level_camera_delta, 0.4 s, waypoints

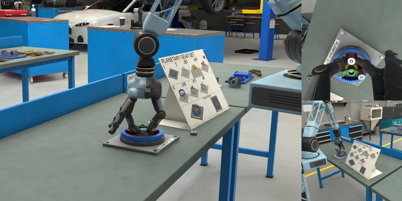R -14 422 1441, -1 100 0, -100 -1 -6, 20, tips 0 -24 176, 30 103 173, 0 20 178, -30 105 172. Camera 1351, 1 22 97, 100 -3 0

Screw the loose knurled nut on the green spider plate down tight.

R502491503500501500507t500495499i500504497m500506499r500502498
